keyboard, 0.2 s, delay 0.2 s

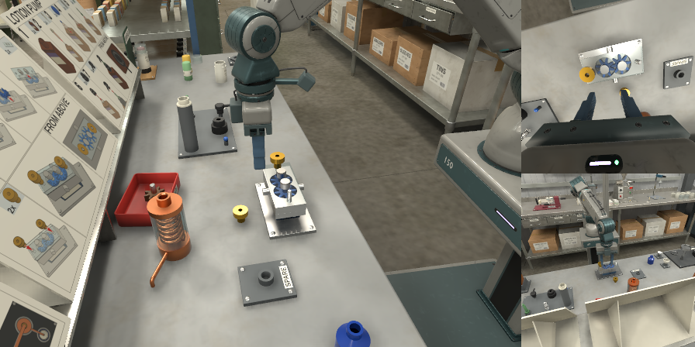R -17 373 594, 1 100 1, 5 1 -100, 46. Base. Camera 1296, -2 57 82, 100 4 0

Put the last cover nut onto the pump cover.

> a9 f1 s9 q23
